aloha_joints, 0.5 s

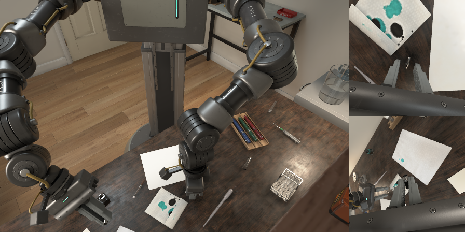R joints 78 16 -90 50 -47 21 -73, 713 -62 137, 19 65 -73, 41 -73 -54, 9. L joints 84 13 -119 74 -60 2 -112, 565 154 14, 0 0 -100, -100 -8 0, 30. Torso joints 734. Base. Camera 924 124 707, -70 -5 -71, -7 100 0
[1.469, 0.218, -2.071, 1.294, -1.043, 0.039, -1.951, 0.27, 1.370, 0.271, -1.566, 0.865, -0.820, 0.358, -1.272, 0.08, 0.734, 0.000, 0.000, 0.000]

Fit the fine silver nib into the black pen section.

[1.462, 0.217, -2.073, 1.289, -1.038, 0.036, -1.953, 0.27, 1.370, 0.271, -1.566, 0.865, -0.820, 0.358, -1.272, 0.00, 0.734, 0.000, 0.000, 0.000]
